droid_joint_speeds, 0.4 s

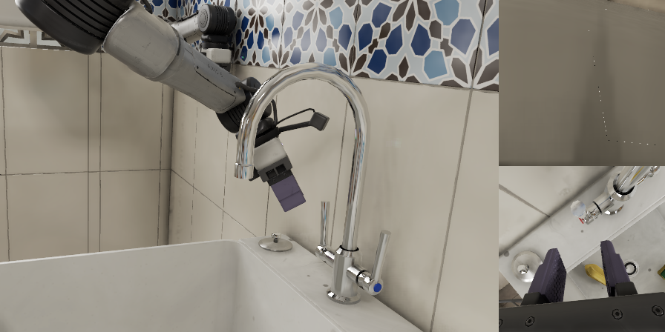R joints -7 72 -24 112 25 -59 72, 399 -514 996, 44 -31 -84, -47 -88 8, 42. L joints 66 17 -77 104 69 -100 83, 449 -4 1131, 0 0 -100, 0 -100 0, 94. Torso joints 543. Camera -20 -1191 1220, 43 87 -22, 90 -43 7

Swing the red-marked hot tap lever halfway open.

[0.21, -0.27, -0.04, -0.39, -0.19, 0.11, -0.10, 0.55, 0.00, 0.00, 0.00, 0.00, 0.00, 0.00, 0.00, 0.00, 0.000]
